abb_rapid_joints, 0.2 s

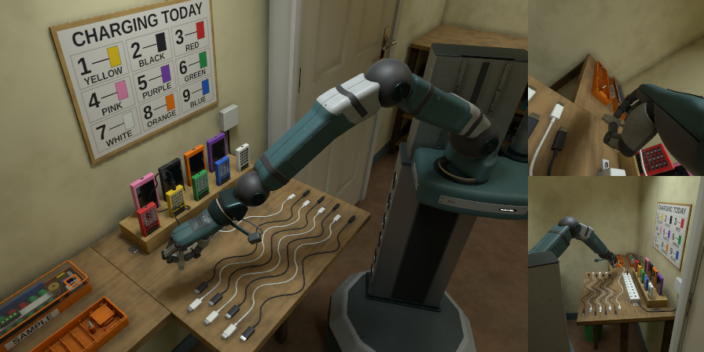R joints 58 52 78 -8 -15, 468 -646 79, 6 -40 -92, 66 -67 34, 4, tips 18 33 106, 18 59 109, 7 44 64. Torso joints 594. Base. Camera 1011 -327 749, -79 -18 -59, -22 98 0
MoveAbsJ [58.1,52.2,78.3,-8.5,-15.2], vmax, fine, tool0;
g_MoveTo 3.8;
Set_thumb [18.3,32.6,106.4];
Set_index [18.4,58.6,108.5];
Set_middle [6.6,44.4,64.3];
Set_torso [594.4];
Set_base [0.0,0.0,0.0];

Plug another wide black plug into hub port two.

MoveAbsJ [58.3,50.5,81.4,-11.8,-30.7], vmax, fine, tool0;
g_MoveTo 0.0;
Set_thumb [18.2,34.4,105.2];
Set_index [19.2,53.3,106.0];
Set_middle [6.7,44.4,64.4];
Set_base [0.1,0.0,0.0];
